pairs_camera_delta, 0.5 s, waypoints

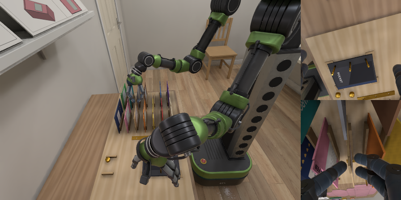R -81 1 860, 7 99 10, 100 -6 -5, 11, tips 0 -15 145, 12 14 147, -12 13 147. L 13 235 492, 7 77 63, -94 -16 31, 126, tips 0 75 145, 12 -74 147, -12 -74 147. Base. Camera 1452, -7 -78 -62

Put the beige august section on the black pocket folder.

R: position x=+2 y=+15 z=+13 rotation rx=-0.1 ry=-0.1 rz=+0.1 thumb thumb_x=+0 thumb_y=+0 thumb_z=+0 index index_x=+0 index_y=+0 index_z=+0 middle middle_x=+0 middle_y=+0 middle_z=+0 | L: position x=+0 y=+0 z=+0 | base forward=+0 left=+0 turn_left=+0.0
